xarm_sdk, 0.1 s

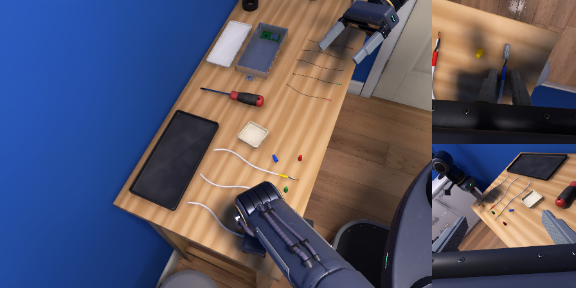R 429 -291 218, 40 82 -40, 71 -56 -43, 110. L 459 140 30, 0 0 -100, -17 99 0, 20. Camera 391 322 811, 29 -41 -86, -90 -42 -11
right.set_servo_cartesian([428.7, -291.0, 218.2, -133.5, -54.1, 11.3])
right.set_gripper_position(850)
left.set_servo_cartesian([458.5, 140.3, 29.9, -179.9, 0.2, -170.5])
left.set_gripper_position(154)

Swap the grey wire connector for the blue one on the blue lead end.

right.set_servo_cartesian([428.7, -291.0, 218.2, -133.6, -54.2, 11.4])
left.set_servo_cartesian([461.1, 140.9, 17.8, -180.0, 0.1, -171.6])
